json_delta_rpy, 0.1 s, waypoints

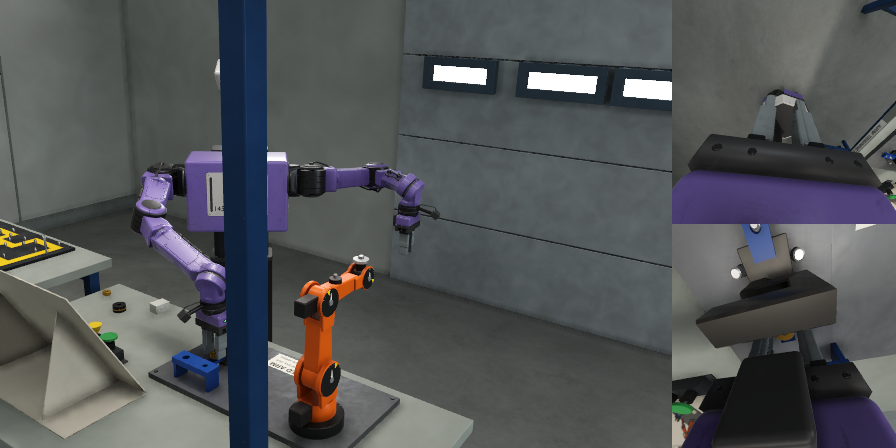R 609 -43 59, 0 0 -100, 69 72 0, 37. L 246 550 215, 0 -1 -100, 82 -57 1, 26. Base. Camera 2165 109 925, -95 10 -31, 10 99 3

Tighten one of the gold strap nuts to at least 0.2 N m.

{"right": {"position": {"x": -0.1, "y": -0.4, "z": 0.4}, "rotation": {"roll": 0.0, "pitch": 0.0, "yaw": 34.5}}, "left": {"position": {"x": -0.4, "y": 0.0, "z": 0.1}, "rotation": {"roll": 0.1, "pitch": 0.2, "yaw": -0.2}}, "base": {"forward": -0.3, "left": 0.0, "turn_left": 0.0}}
